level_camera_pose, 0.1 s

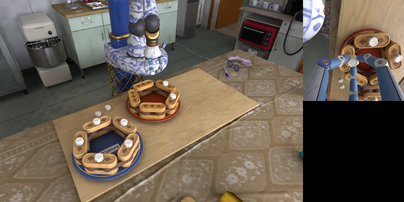R 3 536 939, 1 100 1, 29 0 -96, 26, tips 0 -21 147, 17 10 147, -19 10 147. Base. Camera 706, 0 62 78, 100 1 0
R501634485501600501529500404026t500500500i500500500m500500500 B500500500

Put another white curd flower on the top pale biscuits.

R490638482500600501527501404011t500503499i497499499m504498499
